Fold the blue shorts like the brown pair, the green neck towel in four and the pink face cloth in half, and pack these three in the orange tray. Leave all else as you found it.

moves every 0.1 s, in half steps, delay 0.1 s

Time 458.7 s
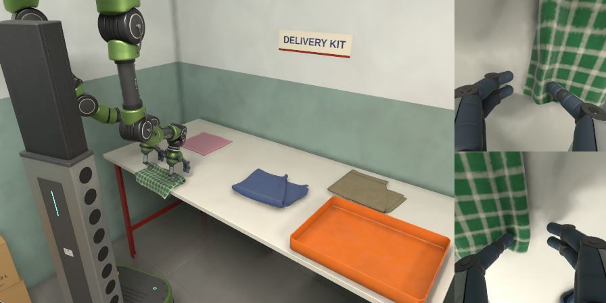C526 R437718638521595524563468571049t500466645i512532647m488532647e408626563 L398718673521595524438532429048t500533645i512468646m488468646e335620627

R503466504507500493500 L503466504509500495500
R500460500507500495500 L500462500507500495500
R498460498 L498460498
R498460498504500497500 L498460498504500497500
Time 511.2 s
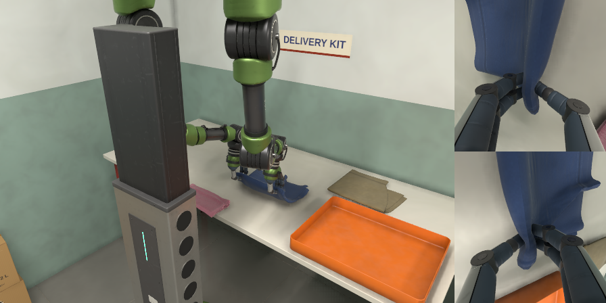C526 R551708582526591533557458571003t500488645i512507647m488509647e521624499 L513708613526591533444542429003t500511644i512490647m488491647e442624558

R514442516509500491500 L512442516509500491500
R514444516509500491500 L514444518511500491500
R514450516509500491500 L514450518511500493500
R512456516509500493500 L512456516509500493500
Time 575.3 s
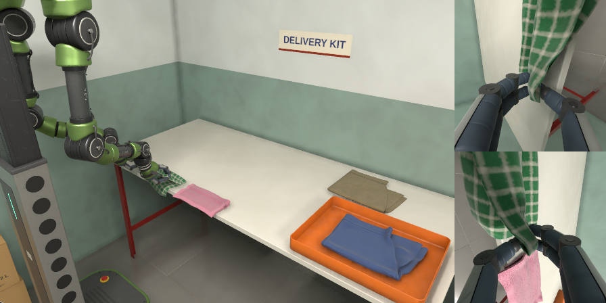C526 R421711620553561559541421546000t500491645i512506647m488506645e374625522 L379711657553561559459579455000t500509646i512493648m488494647e285625603

Rt500525485
hold
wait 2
R496502498502500498500 L496502498
R495506493 L495506493502500498500
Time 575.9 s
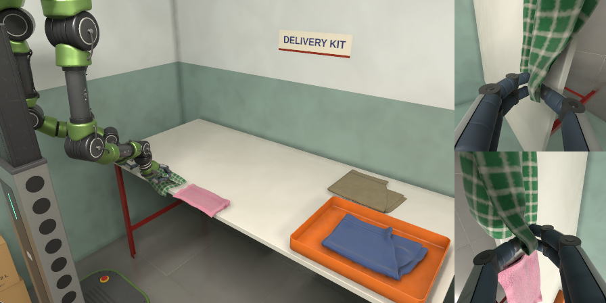C526 R422711620552562559541421546000t500491644i512505647m488506645e374625522 L379711657553561559459579455000t500509646i512493648m488494647e285626603

R491512489504500497500 L491512491502500496500
R490516487505500495500 L490516487505500495500
R486520484507500493500 L486522484507500493500
R484524484507500493500 L484526482509500493500
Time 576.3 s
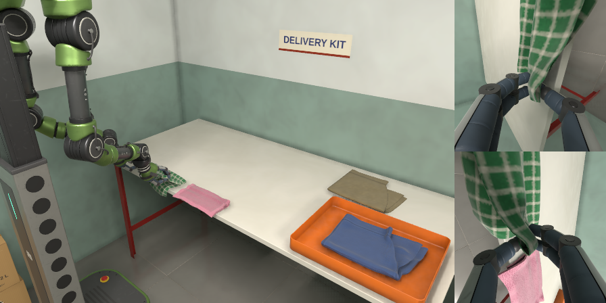C526 R420713619554559560539419544000t500491644i512506647m488506645e374625521 L378713656554559560460581456000t500509646i512493648m488494647e284625603

R484528482509500493500 L484528482509500491500
R486530484509500493500 L486530482507500491500
R488532484509500493500 L486530484507500491500
R487532488509500493500 L488532484507500493500
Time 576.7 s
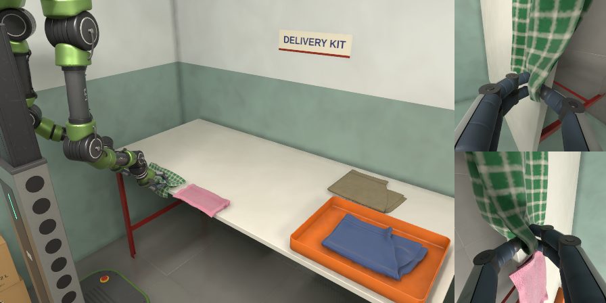C526 R418718617556554563536416540000t500491644i512506647m488506645e374625519 L376718653557553563465585460000t500509646i512493648m488494647e282625603

R489530489507500493500 L487530488507500493500
R491526491507500493500 L491526489507500495500
R493520493 L493520493506500497500
R495514495504500497500 L497514494504500497500
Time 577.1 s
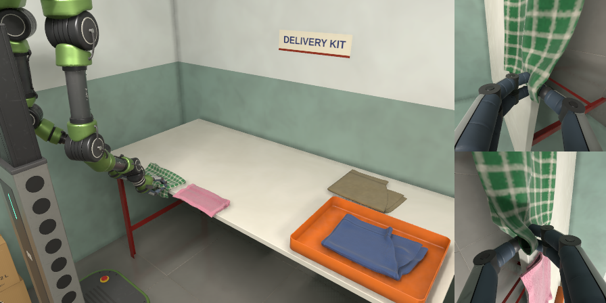C526 R417723615558548565532412536000t500491644i512506647m488506645e375625520 L374723651558549565468587464000t500509646i512493648m488494647e283625604

L497508496
R498504498 L498504498
hold
hold
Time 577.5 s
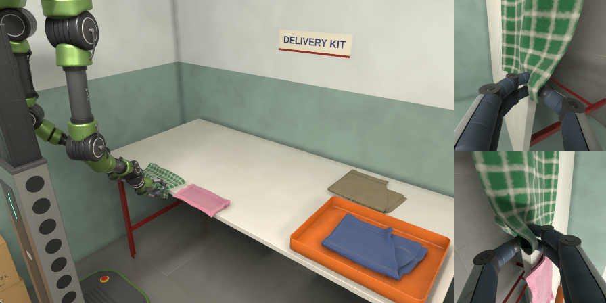C526 R416724615559547566531412535000t500491644i512506647m488506645e375625521 L374724650559547566469588465000t500509646i512493648m488494647e284625604

hold
hold
hold
R498498498t500519489i500484491m500487493 L500498498t500476486i500519490m500517490
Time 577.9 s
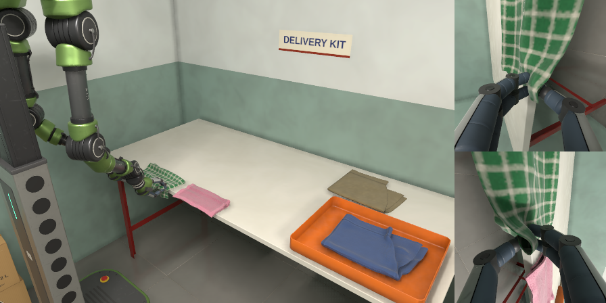C526 R416724615559547566531412535000t500491644i512506647m488506645e375625521 L374724651559547566469588465000t500509646i512493648m488494647e284625604

R498496498t500494500i500509500m500511501 L502496498t500503499i500493500m500492500
R496494498t500463503i500538502m500537503 L504494499t500530502i500467501m500468502
R496494499t500455503i500545502m500544503 L504492497t500545500i500459500m500453500
Rt500462501i500537500m500536501 L508492499t500542500i500465500m500458499
R498496500t500479498i500523497m500523498 L508494499t500525497i500475497
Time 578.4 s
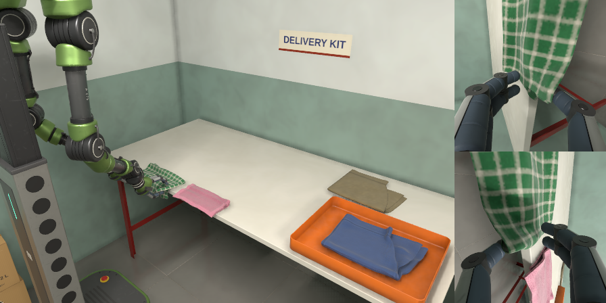C526 R416724614559547566531412535052t500464648i512533650m488533649e375625520 L375724650559547566469588465046t500532648i512469649m488469650e284625604

R502500502 L510500503
R503504504 L507504505
R505508507 L507508507m500499499
R505510507 L505510507
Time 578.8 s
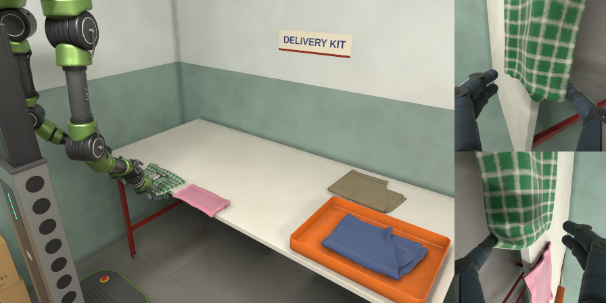C526 R416724615559547566531412535094t500444646i512555647m488555647e375625521 L376723651559547566469588465095t500557645i512445647m488444647e285626605

R505510507 L505512507
R505512507 L505512505
R503512504 L503512504
R503512504 L504512502
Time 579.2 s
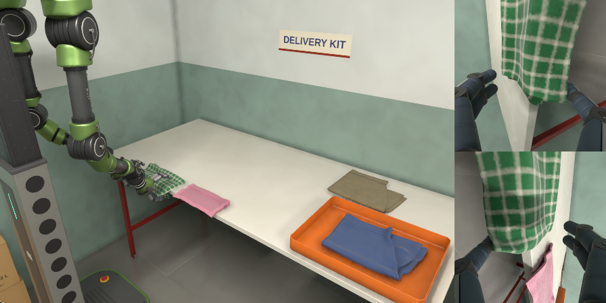C526 R417725616559547566531412535096t500443646i512556647m488556647e376625524 L377725652559547566469588465096t500557645i512444646m488444646e288626605

R504512502 L503512504
R503512504 L504512502
R503514504 L503514504
R503514504 L503514504
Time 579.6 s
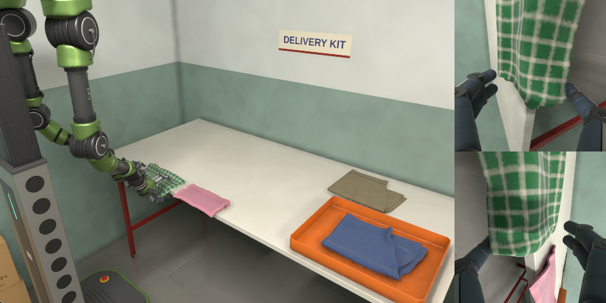C526 R418728617559547566531412535096t500443646i512556647m488556647e376626526 L378728653559547566469588465096t500557645i512444646m488444646e291626606

R503512504 L505512505
R505510507 L505510505
R507506507 L505506507
R507504507 L507504509
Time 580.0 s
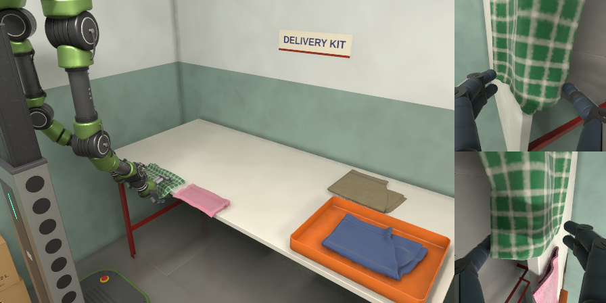C526 R419730618559547566531412535096t500443646i512556647m488556647e377626530 L379730654559547566469588465096t500557645i512444646m488444646e294626607

R509502509 L509502511
R509500511 L509502509
R509500511 L509500509
R509500509 L509500509
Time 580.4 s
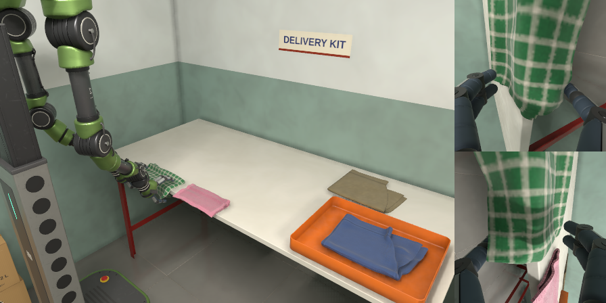C526 R420731620559547566531412535096t500443646i512556647m488556647e378626532 L380731656559547566469588465096t500557645i512444646m488444646e297626608

R509500509 L509498511
R509498509 L509500511
R509498511 L509498509
R509498509 L509498509
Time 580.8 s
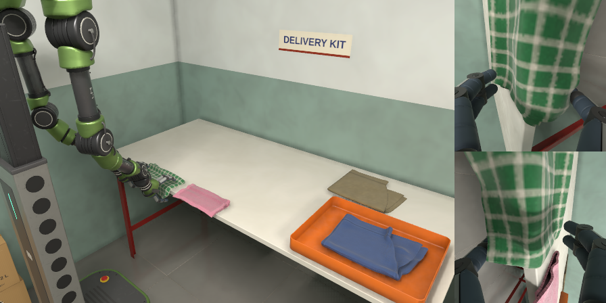C526 R422731622559547566531412535096t500443646i512556647m488556647e378626534 L382731658559547566469588465096t500557645i512444646m488444646e299626608

R507498509 L509498509
R505498507 L507498507
R505498507 L505498505
R503498504 L503498504
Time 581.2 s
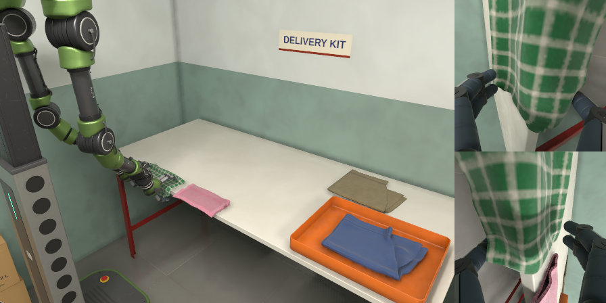C526 R423731623559547566531412535096t500443646i512556647m488556647e379626536 L384731659559547566469588465096t500557645i512444646m488444646e301626609

hold
hold
L498498498
L498498498
hold
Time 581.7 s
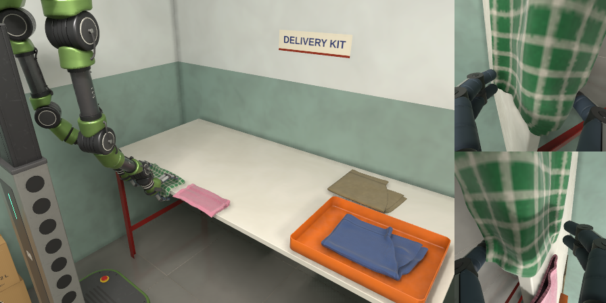C526 R424731624559547566531412535096t500443646i512556647m488556647e379626537 L385731660559547566469588465096t500557645i512444646m488444646e301626609

hold
R500500500t500497500i500503500m500503500 L498500500t500503500i500497500m500497500
R500502500 L498504498
R500506500 L500506498
R498508498502500498500 L500508498502500498500
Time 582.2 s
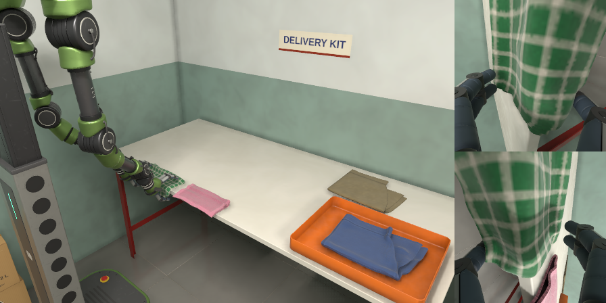C526 R424731624559547566531412535099t500441646i512558647m488558647e379626537 L384731660559547566469588465100t500559645i512442647m488442646e301626609

R498510498 L502508496
R498510498502500496500 L505508493504500497500
R500508500 L509506491
R500506500502500498500 L511506491
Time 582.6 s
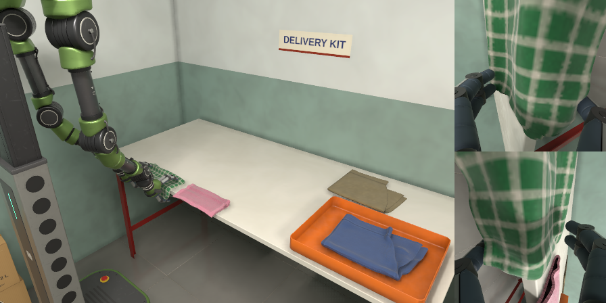C526 R424733624559546566531411534101t500441646i512558647m488559647e380626539 L385732660559546566470589466101t500560645i512441647m488442646e304626610

R500504500502500498500 L509504491
L509500493500500498500
R500500500 L507498493
L505498495
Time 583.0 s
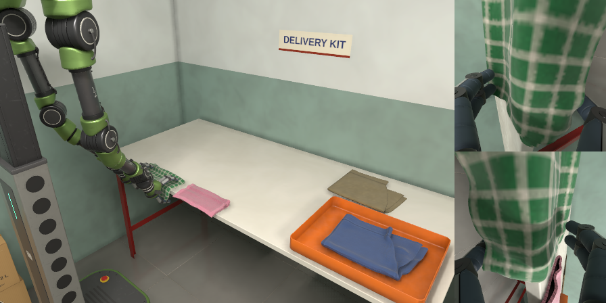C526 R424734624560544567529410533101t500441646i512558647m488559647e380626541 L387733658560544567470590467101t500560645i512441647m488442646e307625611

hold
hold
hold
L498500498502500500500
R500498500 L500500500
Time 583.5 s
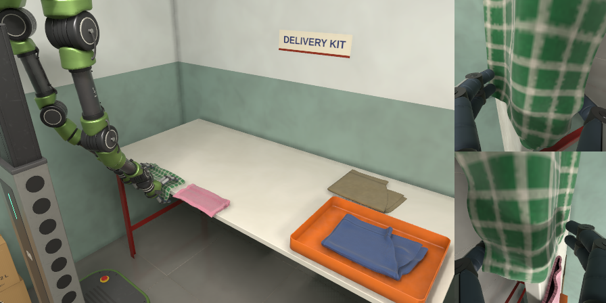C526 R424734624560544567529410533101t500441646i512558647m488559647e380626541 L388733658560544567471590467101t500560645i512441647m488442646e307625611

R502498502 L502500502
R503498504 L503498504
R505498507 L505498507
R505498507 L505498505
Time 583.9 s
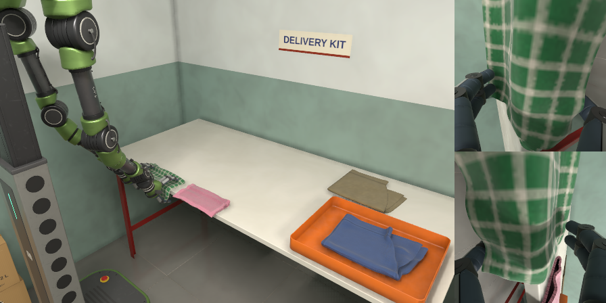C526 R425734625560544567529410533101t500441646i512558647m488559647e380626542 L388733658560544567471590468101t500560645i512441647m488442646e308625611

hold
hold
hold
hold
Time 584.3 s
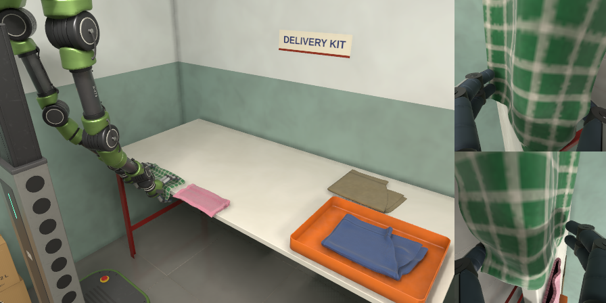C526 R426733626560544567529410533101t500441646i512558647m488559647e381626543 L389733659560544567471590468101t500560645i512441647m488442646e309625612

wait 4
R498496498t500506500i500493500m500494500 L498496500t500492500i500508500m500508500
R498492498t500511500i500488500m500489500 L498492498t500488500i500512500m500512500
R496488498i500488500m500489500 L496488498t500488500i500512500m500513500
R496484498t500510500i500488500m500489500 L497484496t500488500i500512500m500512500
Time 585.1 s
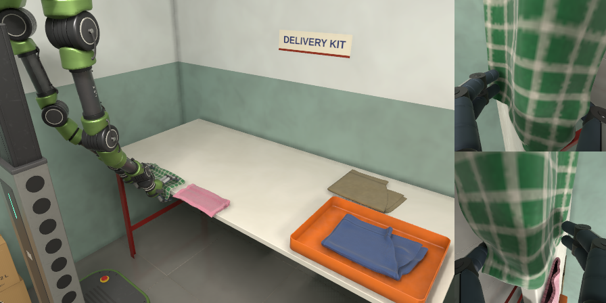C526 R426733626560544567529410533086t500448646i512551647m488551647e381626542 L388733659560544567471590467085t500552645i512450647m488450646e309625611

R493482493t500511500i500488500m500489500 L493484493t500488500i500512500m500512500
R490484487t500511500i500489500m500489500 L487484488t500499500i500501500m500501500
R486488484t500509500i500495500m500496500 L486486484t500492499i500506500m500507500
R484490482i500496500m500495500 L484490482t500497500i500503500m500503500
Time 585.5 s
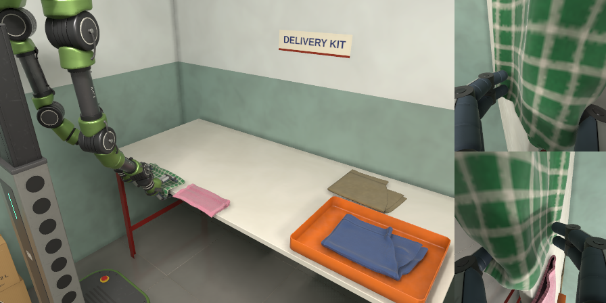C526 R424730625560544567529410533061t500460646i512537647m488539647e379626538 L387730658560544567471590467066t500542646i512459647m488459646e304626610

R484490482t500503499i500497499m500497499 L484490482t500495500i500505500m500505500
R484490482t500509498i500491499m500491499 L484490484t500495500i500504500m500504500
R484490482t500501500i500499500m500498500 L482490484t500485497i500512498m500512498
R484488484 L484488484t500496500i500503500m500503500
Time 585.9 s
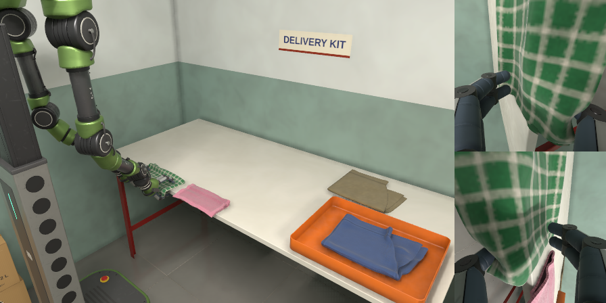C526 R422729622560544567529410533049t500467645i512532646m488533646e378626533 L385728655560544567471590468054t500535645i512464647m488465646e299626608

R484488482 L484488482t500503500i500499500m500498500
R484486484t500498500i500502500 L486484482t500506501m500495501
R484484484 L484484482
R486484484 L486484484t500501500
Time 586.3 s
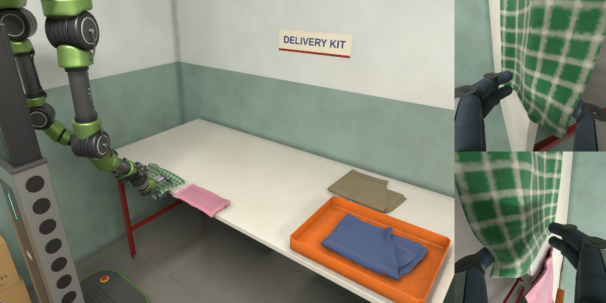C526 R419727619560544567529410533053t500464646i512534646m488534647e377626528 L382727652560544567471590467053t500536645i512466646m488466646e294626607

R488482486 L486482486
R488482486 L487482488
R489480489 L489480489
R489478489 L489480491
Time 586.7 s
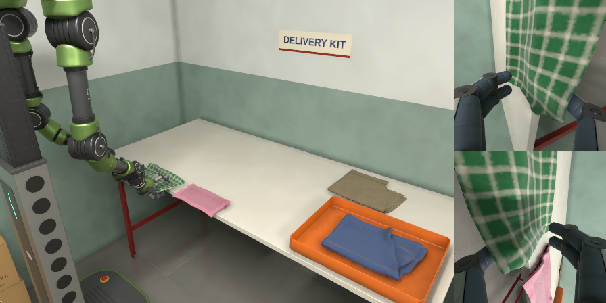C526 R417724617560544567529410533054t500464646i512535646m488535647e376625524 L380724650560544567471590467054t500536645i512465646m488466647e289626606

R493476491 L493476491
R495476493 L495476493
R497478496 L499478496
R498482500 L500482500
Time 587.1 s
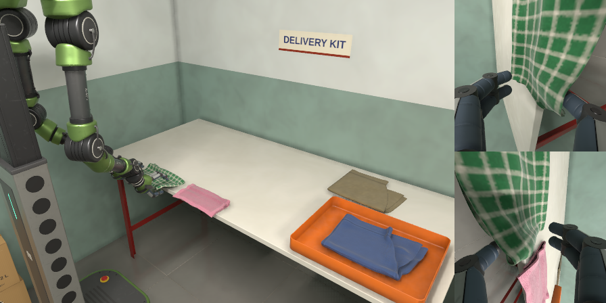C526 R416720615560544567529410533054t500464646i512535646m488535647e375625519 L379720649560544567471590468054t500536645i512465646m488466647e285626605

R501486504 L500488502
R503494504 L501492504
R504496502
L502498502
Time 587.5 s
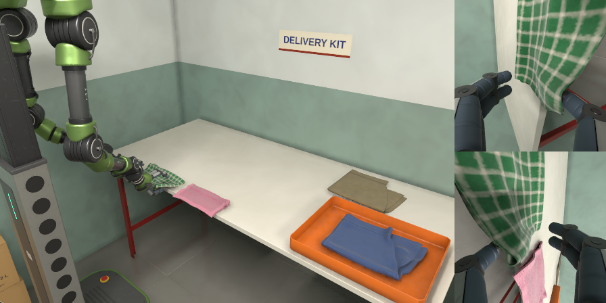C526 R417718616560544567529410533054t500464646i512535646m488535647e375625518 L379718649560544567471590467054t500536645i512465646m488466647e284625605

hold
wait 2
R498502498t500504500i500496500m500496500 L498502498t500496500i500504500m500504500
R498504498t500505500i500495500m500495500 L496504498t500495500i500505500m500505500
R496506498t500505500i500495500m500495500 L497506496m500505500
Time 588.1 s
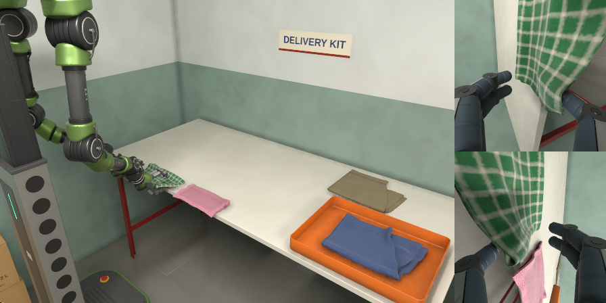C526 R417718616560544567529410533053t500464646i512534646m488534647e375625518 L380718649560544567471590468053t500536645i512466646m488466647e284625605

R496506498t500505500i500495500m500495500 L497506496t500495500i500505500m500505500
R496506498t500505500i500495500m500495500 L497506496t500496500i500504500m500505500
R497506496t500505500i500495500m500494500 L497506496t500496500i500505500m500505500
R497506496t500505500i500495500m500494500 L496506498t500496500i500504500m500505500
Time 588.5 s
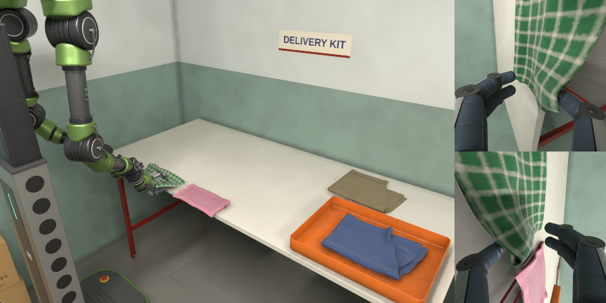C526 R416719615560544567529410533040t500471646i512528647m488528647e375625518 L379719649560544567471590468041t500530645i512472646m488472647e284626605

R497508496t500505500i500495500m500494500 L496508498t500496500i500504500m500505500
R496508498t500505500i500495500m500494500 L496508498t500496500i500504500m500505500
R496506498t500505500i500495500m500494500 L497508496t500496500i500504500m500505500
R496506498t500505500i500495500m500494500 L499506496t500496500i500504500m500505500
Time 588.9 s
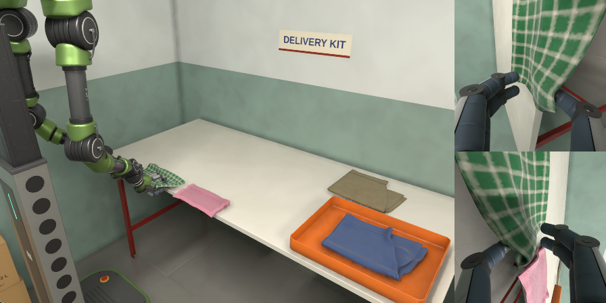C526 R416721615560544567529410533028t500477646i512522647m488521647e375625519 L379721648560544567471590468031t500525645i512476646m488478647e285626605

R497506496t500505500i500495500m500494500 L499506496t500496500i500504500m500505500
R497506496t500505500i500495500m500494500 L497506496t500496500i500504500m500505500
R496506498t500505500i500495500m500494500 L497506496t500496500i500504500m500505500
R496506498t500506500i500495500m500494500 L496506498t500496500i500504500m500505500
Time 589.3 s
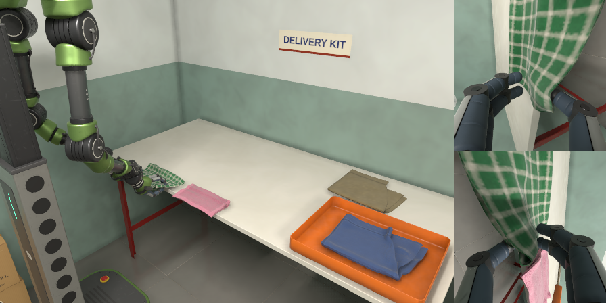C526 R416722614560544567529410533016t500482646i512517647m488514647e375625519 L379722648560544567471590468021t500521645i512481646m488484647e285626606

R496506498t500506500i500495500m500494500 L496506498t500496500i500504500m500505500
R497506496t500506500i500495500m500494500 L496506498t500496500i500504500m500505500
R497506496t500506500i500495500m500494500 L497506496t500496500i500504500m500505500
Rt500506500i500495500m500493500 Lt500496500i500504500m500505500
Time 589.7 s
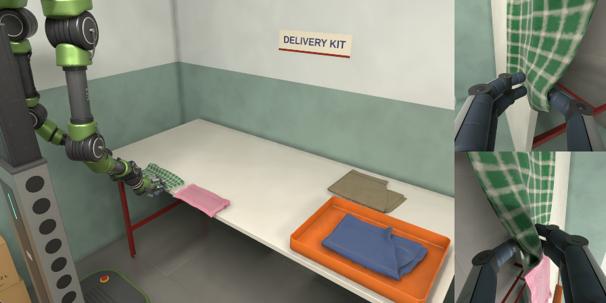C526 R415723614560544567529410533004t500489646i512511647m488508647e375625520 L378723647560544567471590468012t500516645i512485646m488489647e286626606

R498502498t500507499i500494500m500493499 Lt500496500i500504500m500505500
Rt500503499i500494500 Lt500496500i500504500m500506500
Ri500492499m500495498 Lt500495500i500504500m500506499
Ri500491498 Lt500495500i500505500m500506499
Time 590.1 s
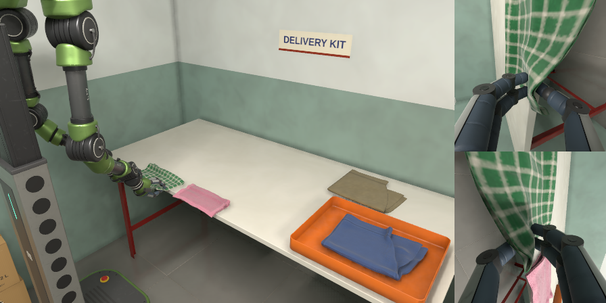C526 R415724614560544567529410533000t500490647i512509648m488505649e376625520 L378724647560544567471590468003t500512645i512489647m488494647e286626606

Rt500515493i500490495m500488494 Lt500496500i500505500
Rt500525487i500483491m500481490 Lt500499499i500506499
Rt500533480i500477486m500475485 Li500507499m500504498
Ri500478487m500475486 Li500508499
